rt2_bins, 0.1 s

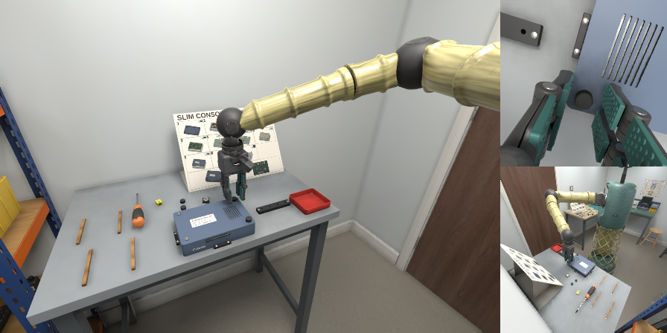R 761 -341 67, 0 0 -100, 42 91 0, 31. Base. Camera 329 110 472, 57 -70 -44, -77 -63 1

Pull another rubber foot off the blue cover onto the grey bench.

0 128 128 126 128 127 128 255 128 128 128
